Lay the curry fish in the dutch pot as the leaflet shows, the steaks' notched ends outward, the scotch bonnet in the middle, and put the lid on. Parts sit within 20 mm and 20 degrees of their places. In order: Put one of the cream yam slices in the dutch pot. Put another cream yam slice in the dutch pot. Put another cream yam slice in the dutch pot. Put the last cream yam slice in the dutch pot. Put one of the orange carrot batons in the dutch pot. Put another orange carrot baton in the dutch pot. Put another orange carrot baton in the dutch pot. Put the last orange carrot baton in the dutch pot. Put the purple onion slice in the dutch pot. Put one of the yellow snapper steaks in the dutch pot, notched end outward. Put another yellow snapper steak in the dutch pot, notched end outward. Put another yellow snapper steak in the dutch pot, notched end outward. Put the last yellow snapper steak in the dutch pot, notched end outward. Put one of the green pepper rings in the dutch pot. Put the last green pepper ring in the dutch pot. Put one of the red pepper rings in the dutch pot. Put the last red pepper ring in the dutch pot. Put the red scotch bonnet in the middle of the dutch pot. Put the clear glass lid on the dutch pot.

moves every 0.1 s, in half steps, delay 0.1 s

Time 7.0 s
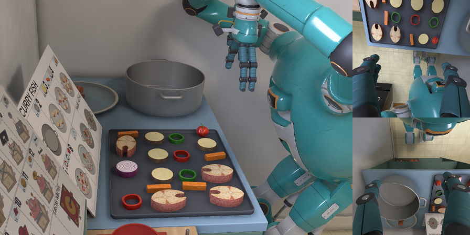C527 R557604588499600500522501402126t500425646i512574647m488574647e522582643 L547598509500600500478500598126t500575645i512426647m488426647e594562456

hold
B500501500
B501504500
B502507501
B502511501
B503515502
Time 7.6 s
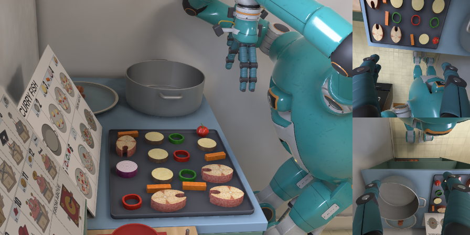C527 R557604587499600500522500402126t500425646i512574647m488574647e522582641 L547598507500600500478500598126t500575645i512426647m488426647e595562454

B504519502
B505521502
B505524502
B506527503
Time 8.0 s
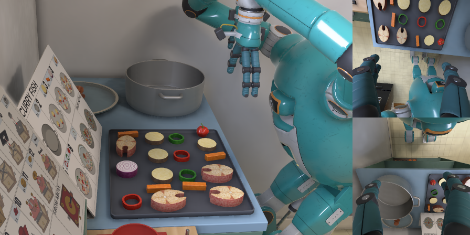C527 R557604579499600500522500402126t500425646i512574647m488574647e522582633 L547598499500600500478500598126t500575645i512426647m488426647e595562446

B506530503
B506532503
B507534503
B508535504
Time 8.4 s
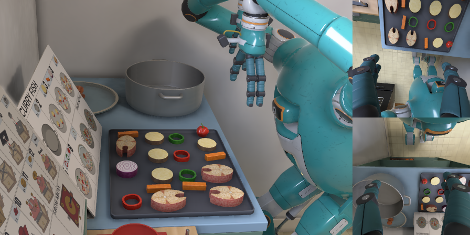C527 R557604565499600500523500403126t500425646i512574647m488574647e521582619 L548598485500600500477500597126t500575645i512426647m488426647e597562433

B508537504
B508538504
B508539504
B508539504
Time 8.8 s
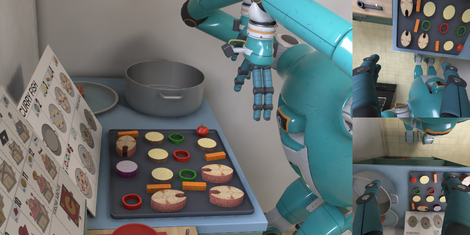C527 R557604548499600500524500403126t500425646i512574647m488574647e521582601 L549598468500600500476500597126t500575645i512426647m488426647e598562416

B508538504
B508537504
B508537504
B507536503
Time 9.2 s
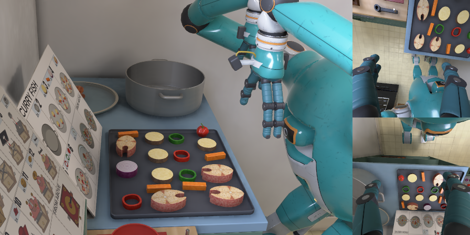C527 R558604529499600500525501403126t500425646i512574647m488574647e521582582 L551598449500600500475500597126t500575645i512426647m488426647e600562399

B507535503
B507533503
B507530504
B506528503
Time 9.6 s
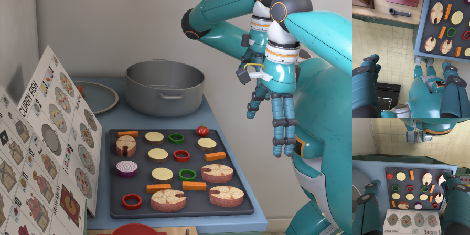C527 R558604515499600500526501404126t500425646i512574647m488574647e521582566 L552598435499600500474500596126t500575645i512426647m488426647e602562383

B505525503
B505523502
B504519502
B503516501
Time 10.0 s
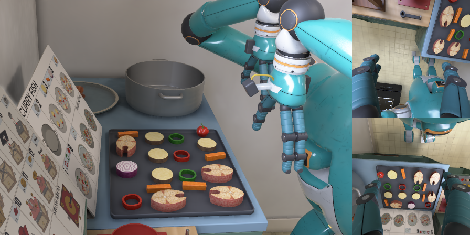C527 R559604501499600500527501404126t500425646i512574647m488574647e521582553 L554598420499600500473500596126t500575645i512426647m488426647e604562371

B503512501
B502509501
B501505501
hold
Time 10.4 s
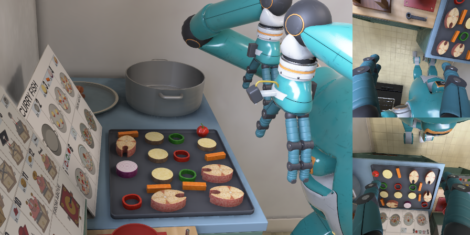C527 R559604494499600500528501404126t500425646i512574647m488574647e521582547 L554598414500600500472500596126t500575645i512426647m488426647e605562365

hold
hold
hold
hold
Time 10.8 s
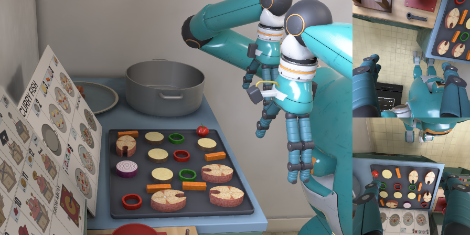C527 R559604494499600500528501404126t500425646i512574647m488574647e521582546 L554598414500600500472500596126t500575645i512426647m488426647e605562365

L509500486
L519500473
L525500462
L525500462
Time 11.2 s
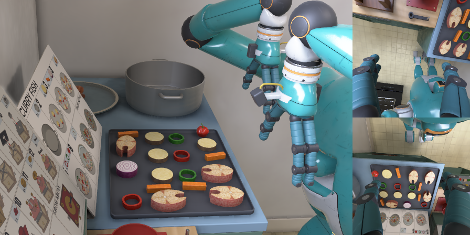C527 R559604494499600500528500404126t500425646i512574647m488574647e521582546 L556598411500600500472500596126t500575645i512426647m488426647e608563363

L520500471
L513500483
L505500493
L501500498
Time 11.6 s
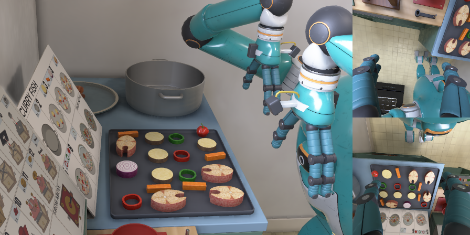C527 R559604494499600500528501404126t500425646i512574647m488574647e521582546 L561598405499600500472500596126t500575645i512426647m488426647e613566359

hold
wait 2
R504502501501502498500
R508504501502504494500
R514506503504508491500
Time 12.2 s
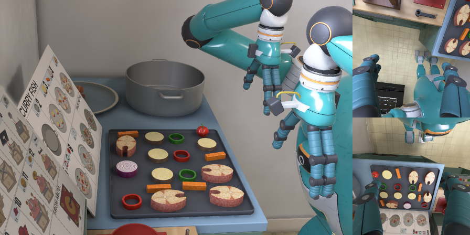C527 R560604494500600501527501404126t500425646i512574647m488574647e521582546 L561598405500600500472500596126t500575645i512426647m488426647e613566359

R522506504505512487500e500498511
R528508504506516483500e504492512
R534508506508518479500e503496510
R540508509510524474500e503498514
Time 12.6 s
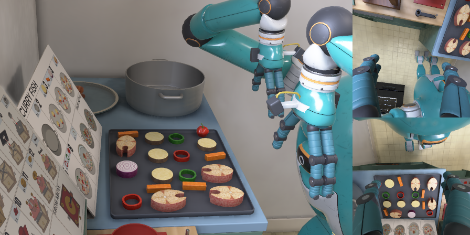C527 R565606495511599505517503402126t500425646i512574647m488574647e521581548 L561598405500600500472500596126t500575645i512426647m488426647e613566359

R546506509514530469500e503500516
R552502509517534466500e504498519
R557496507522538465500e504494517
R561490504526544461500e506494519
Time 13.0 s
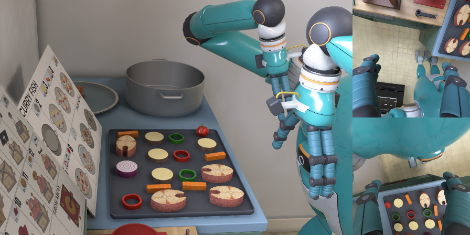C527 R577607498535593510495513401126t500425646i512574647m488574647e522581551 L561598405500600500472500596126t500575645i512426647m488426647e613566359

R560482499530548456500e503500525
R559474497537554454500e506498524
R558464488544560451500e507496526
R552456477550562448500e505500526
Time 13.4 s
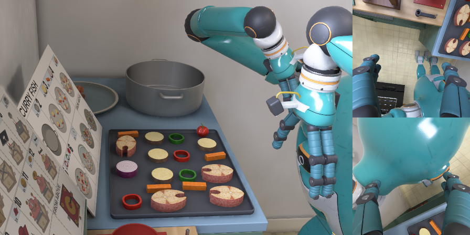C527 R591601497567573512468543416126t500425646i512574647m488574647e523580555 L561598405500600500472500596126t500575645i512426647m488426647e613566359

R541448466555566444500e508500531
R528442455563568441500e509500533
R509438442569570436500e510500536
R486438429576572430500e513500535
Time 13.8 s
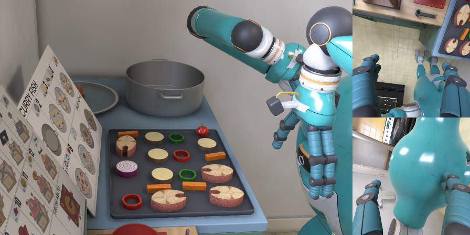C527 R600588489593536496465587465126t500425646i512574647m488574647e525579561 L561598405500600500472500596126t500575645i512426647m488426647e613566359

R462444419582572424500e514500537
R436458414586568419500e513502535
R408474410589568412500e514502535
R382494410587570405500e517502541
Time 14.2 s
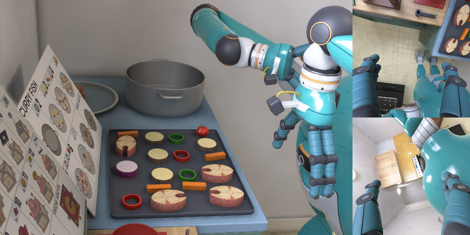C527 R590576469589497455520592533126t500425646i512574647m488574647e527579568 L561598405500600500472500596126t500575645i512426647m488426647e613566359

R365516421582570403500e517502539
R358536435573568408500e517500534
R368546454560564426500
R382548468548560446500
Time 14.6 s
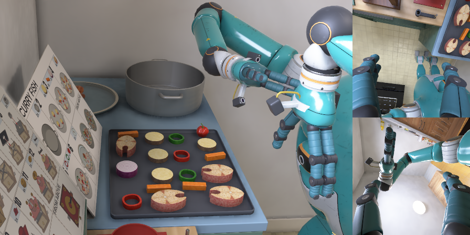C527 R560580451548488413586526543126t500425646i512574647m488574647e531579576 L561598405500600500472500596126t500575645i512426647m488426647e613566359

R398546481543556461500
R412544490540550468500
R417538499539548470500e504494501
R421534504537546469500
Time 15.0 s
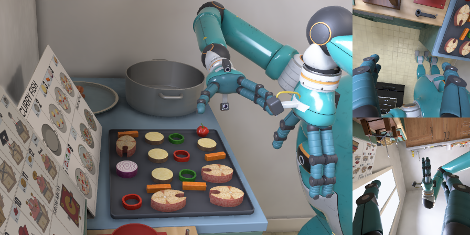C527 R537591447509511401599488508126t500425646i512574647m488574647e533579579 L561598405500600500472500596126t500575645i512426647m488426647e613566359

R430532510536546467500e497494490
R439526515535544464500e497490486
R451522522535542464500e496488483
R466520528534540466500e496486481
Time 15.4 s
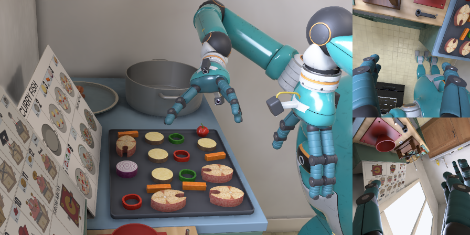C527 R522599449484539409589466470126t500425646i512574647m488574647e532577577 L561598405500600500472500596126t500575645i512426647m488426647e613566359

R476520536535538464500e496486481
R487518540532536465500e498486482
R499514542532534467500e498484482
R506512547534530468500e498486482
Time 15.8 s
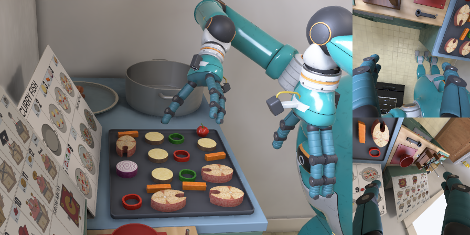C527 R517604457475565428566457438126t500425646i512574647m488574647e532574574 L561598405500600500472500596126t500575645i512426647m488426647e613566359

R513506550533528470500e498486482
R522504549531524473500e498488482
R526500550531522475500e499488485
R528496551530520477500e499488485
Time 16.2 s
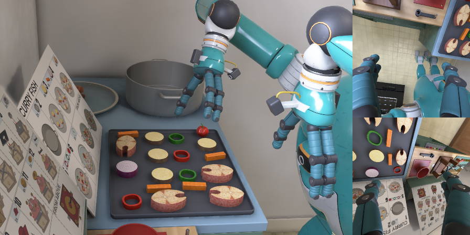C527 R521605469480585451542462418126t500425646i512574647m488574647e531572570 L561598405500600500472500596126t500575645i512426647m488426647e613566359

R528492549529518481500e501488487
R529488547529514481500e499490487
R530488546526512482500e499492487
R527486542525512486500e500492489
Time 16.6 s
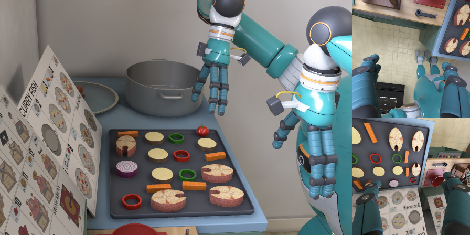C527 R527604480489595472527476407126t500425646i512574647m488574647e532569568 L561598405500600500472500596126t500575645i512426647m488426647e613566359

R525486542524510488500e500492489
R523484536521506491500e500492489
R520484531518506492500e500494494
R517486528515504493500e500496494
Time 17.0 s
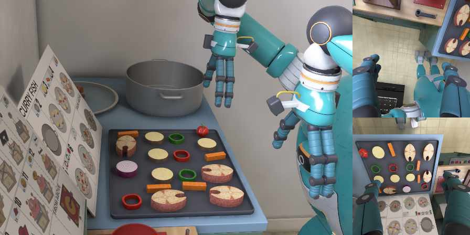C527 R533601489495599489519490402126t500425646i512574647m488574647e532568566 L561598405500600500472500596126t500575645i512426647m488426647e613566359

R514488525513504494500e500496494
R512490519510502495500
R508492514508502497500
R505494508506502496500
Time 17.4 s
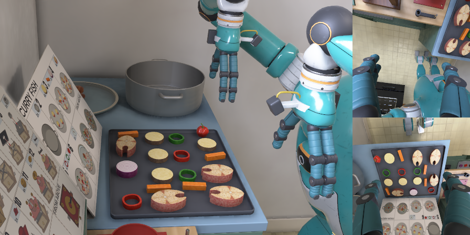C527 R536598494499600498517498401126t500425646i512574647m488574647e532567565 L561598405500600500472500596126t500575645i512426647m488426647e613566359

R502496505
R499500502502500501500
R500500500
hold
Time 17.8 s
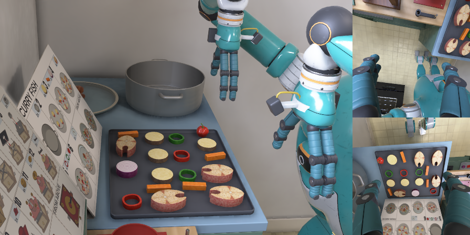C527 R536598495500600500516500401126t500425646i512574647m488574647e532566565 L561598405500600500472500596126t500575645i512426647m488426647e613566359

hold
R493502502t500507500i500494500m500493500
R483508504t500512500i500488500m500488500e503500508
R460532509500506500500t500511500i500489500m500489500e504506517
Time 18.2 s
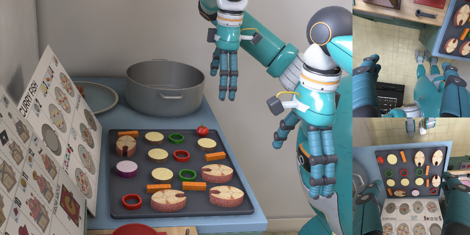C527 R535598496500600500516500401123t500429646i512570647m488569647e532566565 L561598405500600500472500596126t500575645i512426647m488426647e613566359

R439556513500514500500t500509499i500490499m500490499e498520523
R427574517500520500500t500507500i500489500m500489500
R423584518500526500500t500506500i500489500m500489500
R425588518500528500500t500506500i500488500m500488500
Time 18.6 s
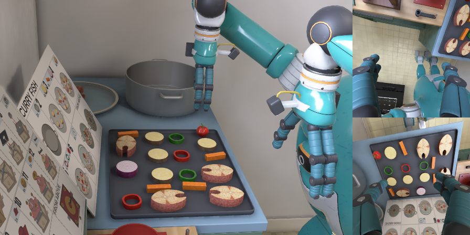C527 R522611498500600500504500400097t500441646i512555647m488555647e531570569 L561598405500600500472500596126t500575645i512426647m488426647e613566359

R430588516499528502500t500506500i500489500m500489500
R435590514499526502500t500507500i500496500m500496500e489538511
R441594514500524500500t500508500i500496500m500496500e490534505
R457584512501516503500t500509500i500497500e490536505
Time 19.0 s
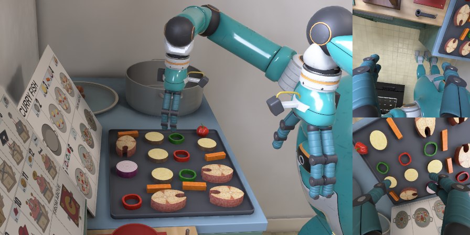C527 R507631501501600500484500401079t500449646i512545647m488545647e528580572 L561598405500600500472500596126t500575645i512426647m488426647e613566359

R474568505501508503500t500503500i500494500m500494500e490538505
R489546502i500499500m500499500e493524502
R496530500t500502500
R500514500t500507499i500495499m500495499
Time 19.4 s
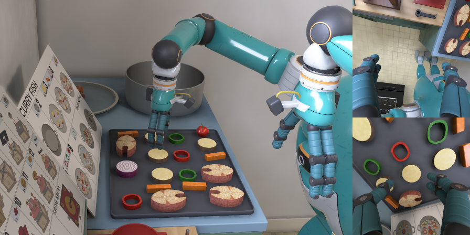C527 R501644502500600500478501403070t500454646i512541647m488541647e526587572 L561598405500600500472500596126t500575645i512426647m488426647e613566359

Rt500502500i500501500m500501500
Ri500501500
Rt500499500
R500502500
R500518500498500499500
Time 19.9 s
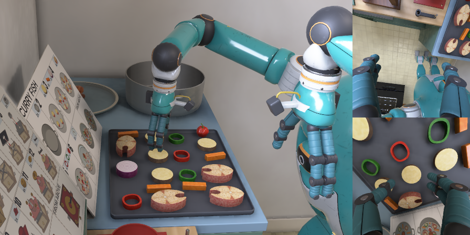C527 R501645502500600500478500402067t500457646i512541647m488542647e526588572 L561598405500600500472500596126t500575645i512426647m488426647e613566359

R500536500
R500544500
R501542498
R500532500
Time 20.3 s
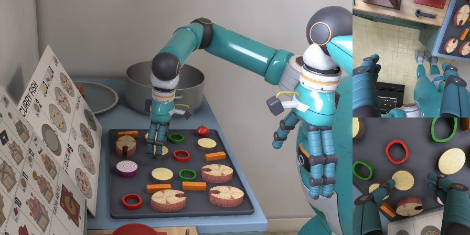C527 R501652502500600500478500403067t500457645i512541647m488542647e526590573 L561598405500600500472500596126t500575645i512426647m488426647e613566359

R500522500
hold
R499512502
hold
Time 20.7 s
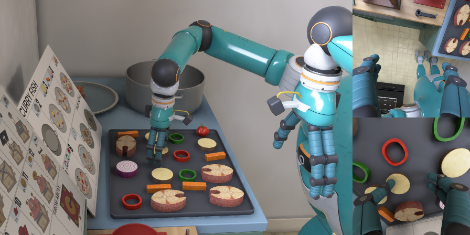C527 R501655502500600501478501402068t500457645i512541647m488542647e525592572 L561598405500600500472500596126t500575645i512426647m488426647e613566359

hold
R499482502t500500501
R499456502496500500500
R499448502
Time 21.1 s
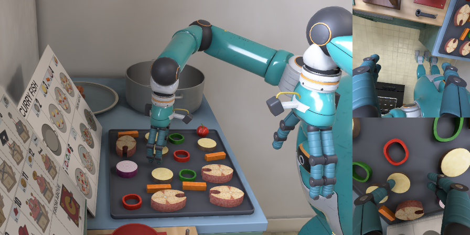C527 R501653502500600500478500402068t500457646i512541647m488542647e525592572 L561598405500600500472500596126t500575645i512426647m488426647e613566359

R502460501
R500480500
R498494499
hold
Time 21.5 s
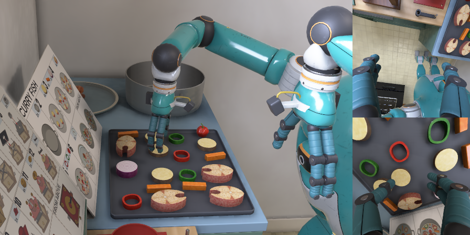C527 R501646502500600499478499402068t500457646i512541647m488542647e526589573 L561598405500600500472500596126t500575645i512426647m488426647e613566359

hold
R500498511502512501500e505490504
R502496524502524501500
R502494529502530501500
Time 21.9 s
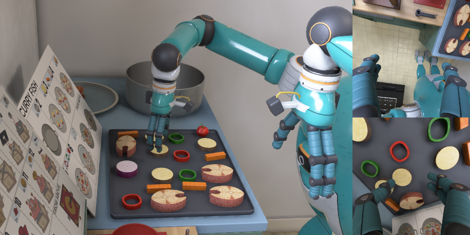C527 R501646504500600500472500404068t500457646i512541647m488542647e527588573 L561598405500600500472500596126t500575645i512426647m488426647e613566359

R501496526502530501500
R500498522500524500500
R501498515500514500500
R499498508500508500500
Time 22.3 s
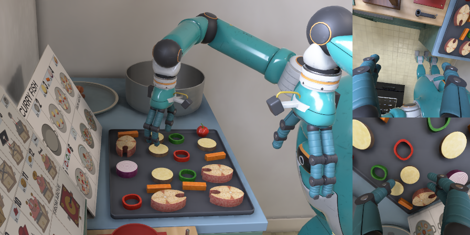C527 R501645509500600500454500411068t500457646i512541647m488542647e529587578 L561598405500600500472500596126t500575645i512426647m488426647e613566359

hold
hold
hold
R500520500
R500540500500498500500
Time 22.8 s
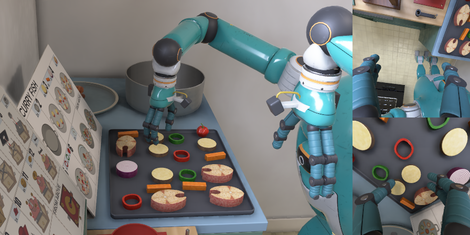C527 R501644510500600500452500412068t500457646i512541647m488542647e529587579 L561598405500600500472500596126t500575645i512426647m488426647e613566359

R500546500
R500542500
R500534500
R500524500
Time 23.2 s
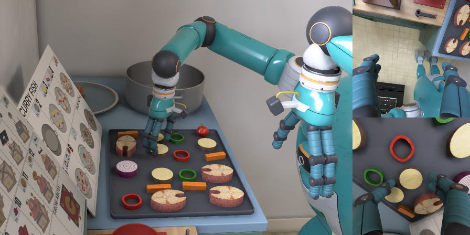C527 R501653510500600500453500412068t500457646i512541647m488542647e529591579 L561598405500600500472500596126t500575645i512426647m488426647e613566359

R500512500
hold
hold
hold
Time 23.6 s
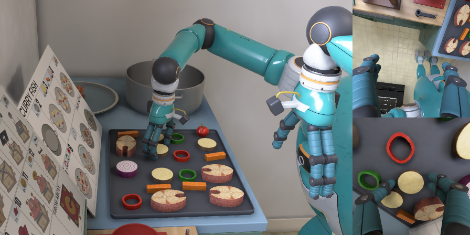C527 R501657510500600500453500412068t500457646i512541647m488542647e528592579 L561598405500600500472500596126t500575645i512426647m488426647e613566359

Rt500508500i500492500m500492500
Rt500511500i500488500m500488500
Rt500512499i500488500m500488500
Rt500503499i500498500m500498500
Rt500504498i500499499m500497499
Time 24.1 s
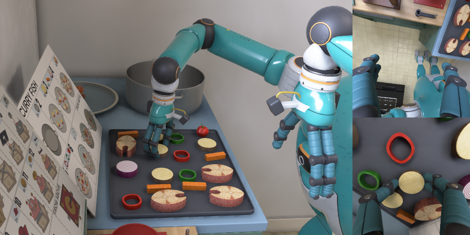C527 R501657510500600500453500412051t500465646i512532647m488534647e528592579 L561598405500600500472500596126t500575645i512426647m488426647e613566359

Rt500504499
Rt500505499i500497499m500495499
Ri500497500
hold
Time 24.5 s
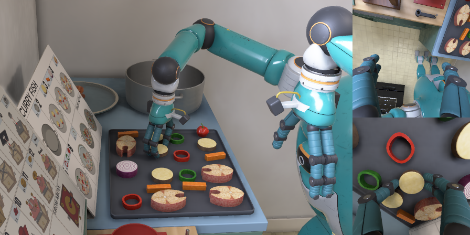C527 R501657510500600500453500412050t500466645i512532646m488534647e528592579 L561598405500600500472500596126t500575645i512426647m488426647e613566359

hold
R500476500e503486499
R499448502e505474498
R497414507e512462502
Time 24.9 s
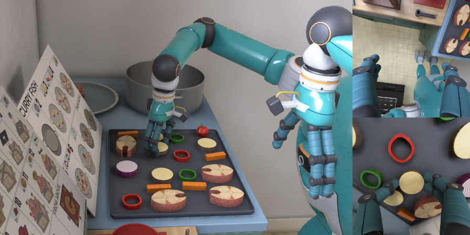C527 R501653510500600500453500412049t500466645i512531646m488533647e528591579 L561598405500600500472500596126t500575645i512426647m488426647e613566359

R497394520
R496390544501500498500
R494402566
R491430591501502498500
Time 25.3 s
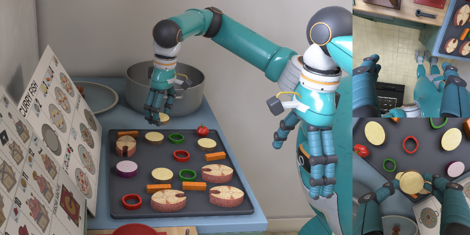C527 R500631517500600500453500412049t500467645i512531646m488533646e532583581 L561598405500600500472500596126t500575645i512426647m488426647e613566359

R491454608
R491474619
R490484622
R489490620
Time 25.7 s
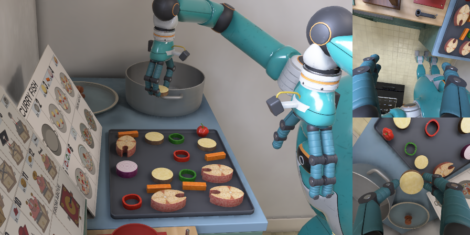C527 R498622541500600500452500412048t500467645i512531646m488533646e543582594 L561598405500600500472500596126t500575645i512426647m488426647e613566359

R489490620
R489490620503502499500
R491490621
R490490622
